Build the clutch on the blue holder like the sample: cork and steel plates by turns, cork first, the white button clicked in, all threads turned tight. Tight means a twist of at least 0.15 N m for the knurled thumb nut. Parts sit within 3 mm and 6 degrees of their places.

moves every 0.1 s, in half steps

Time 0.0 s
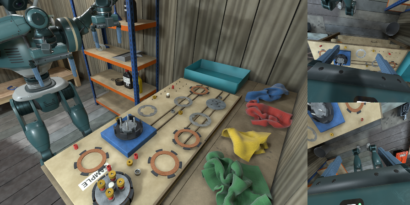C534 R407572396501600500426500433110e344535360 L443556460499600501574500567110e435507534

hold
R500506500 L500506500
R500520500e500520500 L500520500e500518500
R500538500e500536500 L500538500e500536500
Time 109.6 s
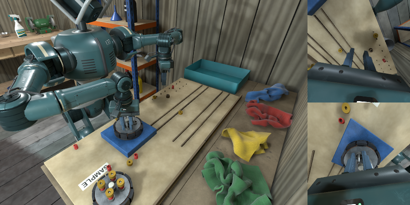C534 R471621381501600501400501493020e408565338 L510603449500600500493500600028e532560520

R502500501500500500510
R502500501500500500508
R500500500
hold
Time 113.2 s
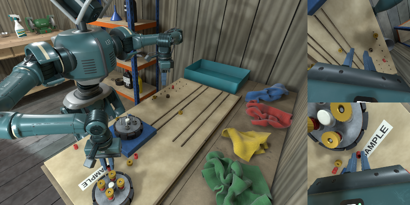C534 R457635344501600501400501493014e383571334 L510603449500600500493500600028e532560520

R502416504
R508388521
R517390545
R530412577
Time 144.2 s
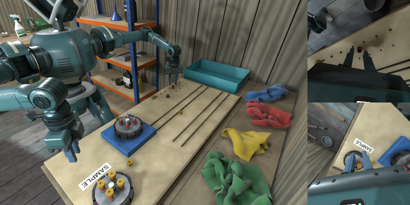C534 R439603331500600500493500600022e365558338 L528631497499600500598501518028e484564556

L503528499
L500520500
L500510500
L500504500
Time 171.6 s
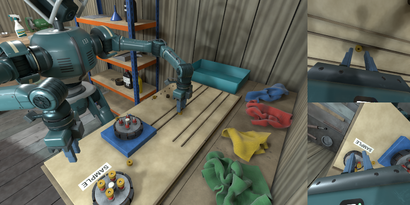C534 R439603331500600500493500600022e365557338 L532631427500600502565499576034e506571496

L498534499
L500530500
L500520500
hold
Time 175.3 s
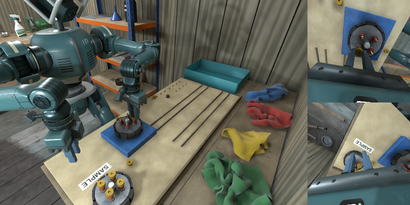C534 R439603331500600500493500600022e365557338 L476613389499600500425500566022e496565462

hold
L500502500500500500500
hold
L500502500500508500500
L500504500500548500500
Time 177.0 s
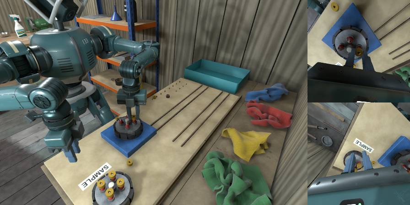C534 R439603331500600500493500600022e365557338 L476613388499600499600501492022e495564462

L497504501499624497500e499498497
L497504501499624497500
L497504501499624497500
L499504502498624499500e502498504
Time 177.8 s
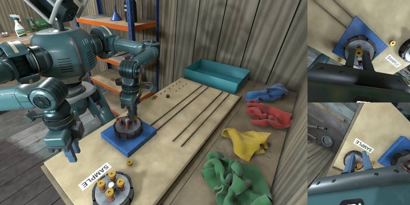C534 R439603331500600500493500600022e365557338 L475613389500600500465500406022e495564462

L501504503498624499500
L501504503498624499500
L501504503498622499500
L502504501498622499500
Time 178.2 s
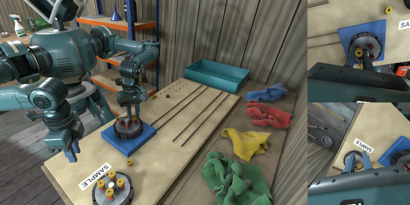C534 R439603331500600500493500600022e365557338 L476613389499600500410499457022e496563462

L502504501498616499500e502496501
L500504500498576499500
hold
L500504500500506500500
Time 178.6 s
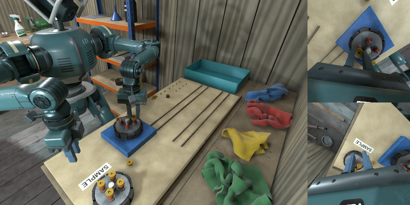C534 R439603331500600500493500600022e365557338 L476613389499600499401499510022e496563463

hold
hold
L499504497500450500510
L500502496502400501506
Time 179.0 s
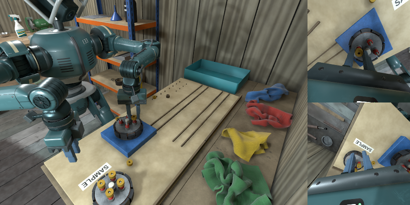C534 R439603331500600500493500600022e365557338 L476614389499600499401499488029e496563463

L500502496502376501500
L498498499502376501500e500496500
L500500500501374503500
L500498500501374503500
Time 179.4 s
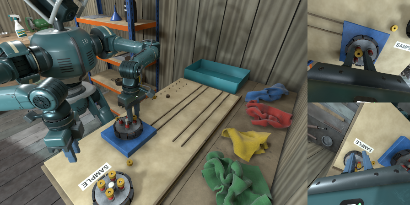C534 R439603331500600500493500600022e365557338 L476613389499600499447499415028e496563462

L502500501502374501500
L500500500502374501500e500496500
L498500499501374503500
L500500500501374503500
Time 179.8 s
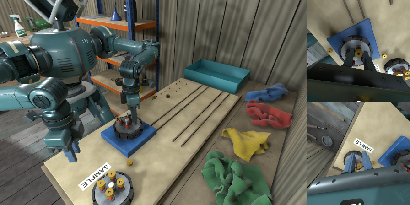C534 R439603331500600500493500600022e365557338 L476613389499600499532500405028e496563462

L500502500502374501500
L500500500502374501500e500496500
L500500500501374503500
L500500500501374503500
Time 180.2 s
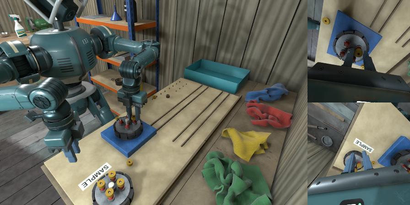C534 R439603331500600500493500600022e365557338 L476613389499600499590500456028e496564462

L500500500501374503500
L500500500502374501500e500496500
L500500500502374501500
L500500500502374501500
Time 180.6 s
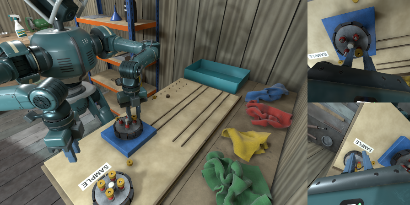C534 R439603331500600500493500600022e365557338 L476613389500600500585500552028e496564462

L500500500501374503500
L500500500501374503500e500502500
L500500500501372503500
L500500500500374500472
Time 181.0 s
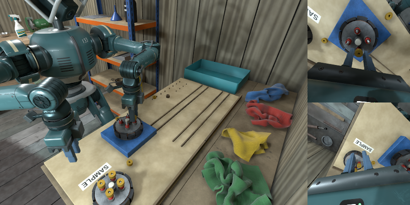C534 R439603331500600500493500600022e365557338 L476613389499600500523501597028e495564462

L500502500502374501500e500500500
L500500500501390503500
L500500500500474500500
L500500500498564499500
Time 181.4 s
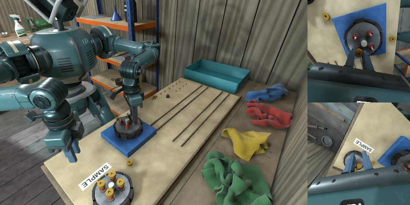C534 R439603331500600500493500600022e365557338 L476613389500600500468500595021e495565462

L500500500498614499500
L500500500498626499500e502492501
L500500500499626497500
L500500500498626496500
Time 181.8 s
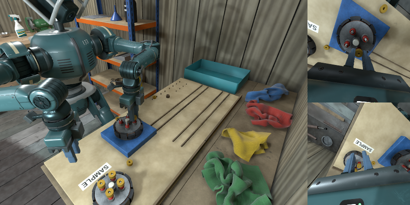C534 R439603331500600500493500600022e365558338 L476614389499600500553500585021e495564462

L500500500497626498500
L500500500498626499500e502494501
L500500500498626499500
L500500500498626499500
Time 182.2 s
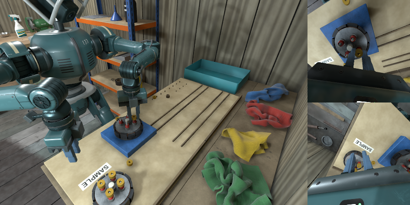C534 R439603331500600500493500600022e365558338 L476614389499600499599501512021e496564462

L500500500498626499500
L500500500499626497500e500496500
L500500500499626497500
L500500500499626497500
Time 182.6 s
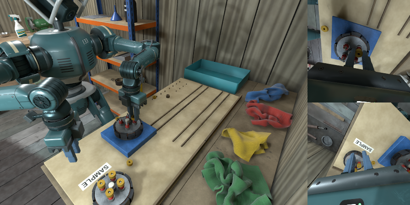C534 R439603331500600500493500600022e365557338 L476614389499600500571501430021e496564462

L500500500499628497500
L500498500498626496500e502492501
L500498500497626498500
L500498500497626498500
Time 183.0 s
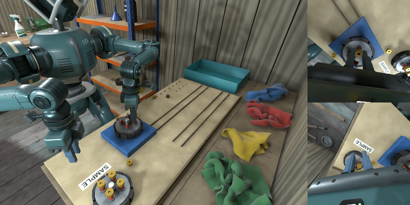C534 R439603331500600500493500600022e365557338 L476614389499600500490500401021e495563462

L500498500497626498500
L500498500497626498500e502496501
L500498500497626498500
L500498500498626499500
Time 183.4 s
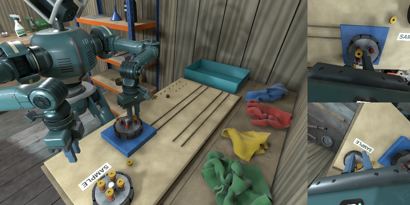C534 R439603331500600500493500600022e365557338 L476614389500600500416500446021e496563462

L500498500498626499500
L500498500498618499500e502496501
L500498500498578499500
hold
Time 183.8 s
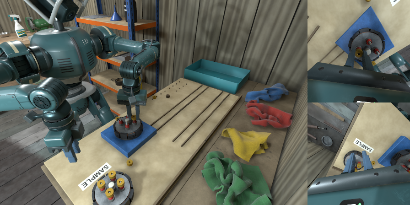C534 R439603331500600500493500600022e365557338 L476614389499600500400499508021e496563462

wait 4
L500496500
hold
hold
L500496500500450500510
L500496500502402501507
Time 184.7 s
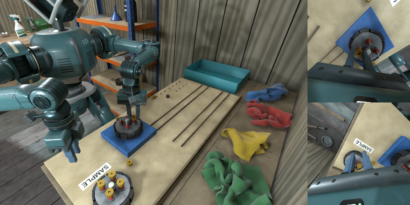C534 R439603331500600500493500600022e365557338 L476613389499600499400499499027e496563462

L500500500501376503500e501496498
L500502500501374503500
L500500500502374501500
L499500502502374501500
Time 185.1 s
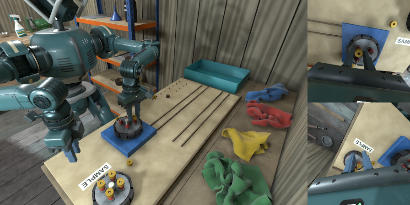C534 R439603331500600500493500600022e365557338 L476613389499600499438499422028e496563462

L500500500502374501500e500500500
L500500500501374503500
L500500500501374503500
L500500500501374503500e502498501
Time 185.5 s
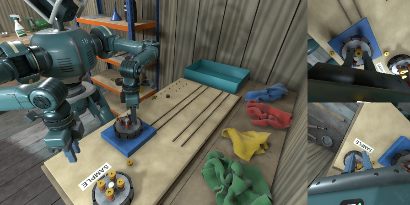C534 R439603331500600500493500600022e365557338 L476613389499600499522500402028e496564462

L500500500502374501500
L500500500502374501500
L500500500502374501500
L500500500501374503500e499500497
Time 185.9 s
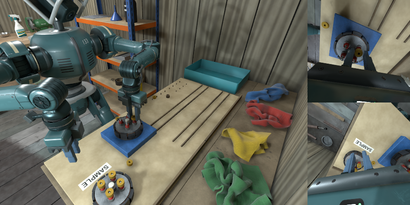C534 R439603331500600500493500600022e365557338 L476613389500600500590500456028e496564462

L500500500501374503500
L500500500501374503500
L500502500501374503500e502498501
L500500500502374501500
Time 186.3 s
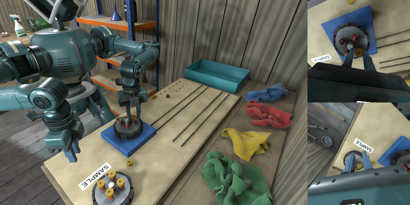C534 R439603331500600500493500600022e365557338 L476613389499600499590501543028e496564462

L500500500502374501500
L500498500502374501500
L500500500501374503500
L500500500499374502472e502498504
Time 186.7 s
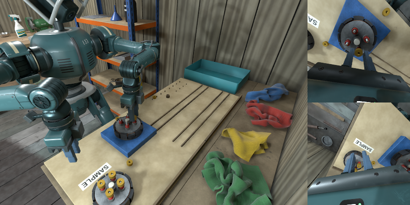C534 R439603331500600500493500600022e365558338 L476613389499600500523500597028e495565462

L500502500502374501500
L500500500502390501500
L500500500500474500500
L500500500498564499500
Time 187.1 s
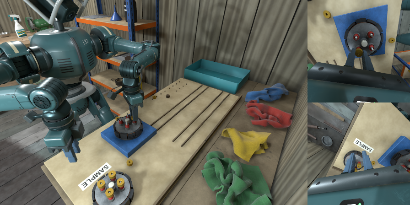C534 R439603331500600500493500600022e365558338 L476613389500600500461500592021e495565462

L500500500498616499500e502492501
L500500500498626499500
L500500500498626499500
L500500500498626499500
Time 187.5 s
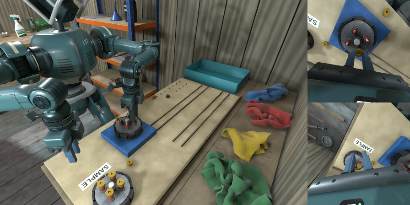C534 R439603331500600500493500600022e365558338 L476613389499600500543500590021e495564462

L500500500498626499500e502496504
L500500500498626499500
L499500502498626499500
L499500502498626499500
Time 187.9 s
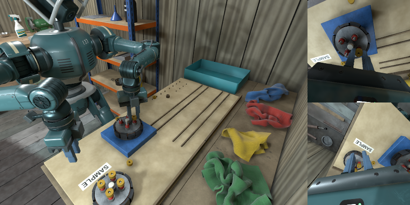C534 R439603331500600500493500600022e365558338 L476613389499600500594501533021e496564462

L500500500499626497500e500494500
L500500500499626497500
L500500500499626497500
L500500500499626497500
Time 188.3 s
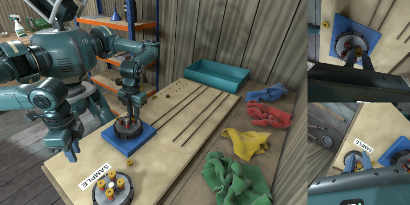C534 R439603331500600500493500600022e365557338 L476613389499600500578501438021e495564462

L500500500498626496500e502494501
L500500500497626498500
L500500500498626499500
L500500500498626499500
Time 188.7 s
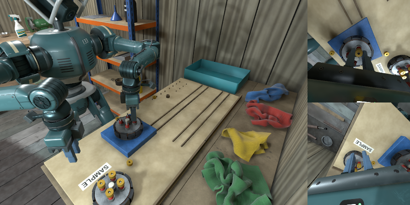C534 R439603331500600500493500600022e365557338 L476613389499600500501500400021e495563462

L500498500497626498500
L500498500497626498500e504494505
L500498500498626499500
L500498500498626499500
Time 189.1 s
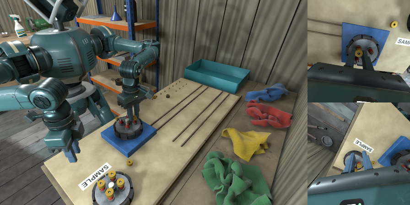C534 R439603331500600500493500600022e365557338 L476613389500600500430499429021e496563462

L500498500498626499500
L500498500498618499500e502496501
L500498500498578499500
hold
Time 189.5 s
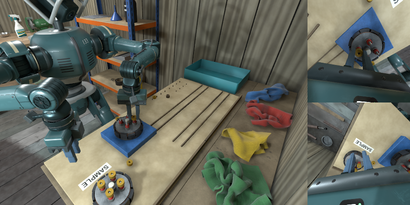C534 R439603331500600500493500600022e365557338 L476613389499600500400499505021e496563462

hold
hold
L500498500500450500510
L500498500500400500507
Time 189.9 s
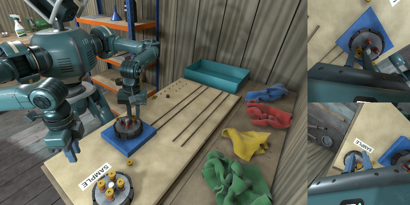C534 R439603331500600500493500600022e365557338 L476613389499600500400499508021e496563462

L500500500502376501500e500498500
L500502500502376501500
L500500500501376503500
L500500500501374503500e501498498
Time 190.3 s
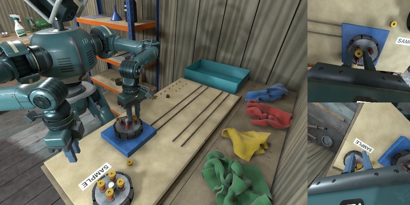C534 R439603331500600500493500600022e365557338 L476613389500600499429499430028e496563462

L500500500501374503500
L500500500502374501500
L500500500502374501500
L500500500501374503500e502498501
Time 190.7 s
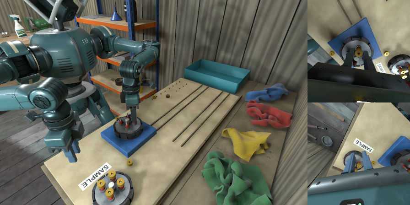C534 R439603331500600500493500600022e365557338 L476613389500600499522499402028e496564462

L500500500501374503500
L500500500502374501500
L500500500502374501500
L500500500501374503500e499500497
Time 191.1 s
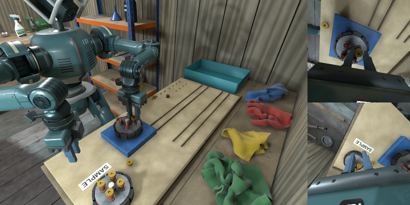C534 R439603331500600500493500600022e365557338 L476613389500600500584500446028e495564462

L500500500501374503500
L500500500501374503500
Re500502500 L500502500501374503500e500500500
L500500500501374503500
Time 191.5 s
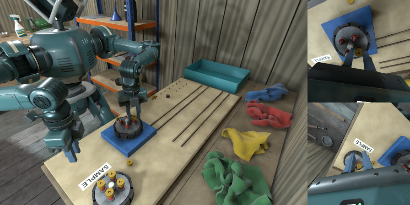C534 R439603331500600500493500600022e365557338 L476613389499600499591501542028e496564462

L500500500502374501500
L500500500502374501500
Re500502500 L500500500501374503500e500498500
L500500500501374503472
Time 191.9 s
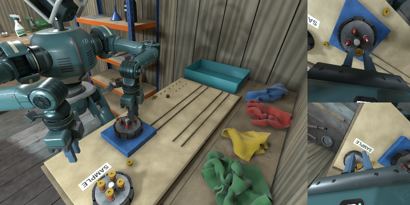C534 R439603331500600500493500600022e365557338 L476613389499600500524501597028e495564462

L500500500502372501500
L500502500502390501500
L500500500500474500500e500500500
L500500500498564499500
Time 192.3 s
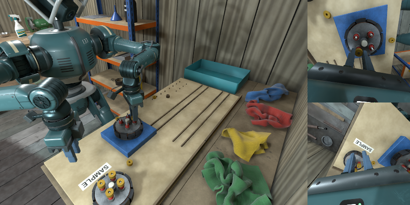C534 R439603331500600500493500600022e365557338 L476613389499600500461500592022e495565462

L500500500498614499500
L500500500498626499500e502494501
L500500500499628497500
L500500500498626496500
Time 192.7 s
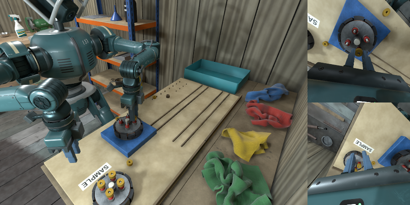C534 R439603331500600500493500600022e365558338 L476613389499600500543500590022e495564462

L500500500498626499500
L500500500498626499500e502494501
L499500502498626499500
L499500502499626497500
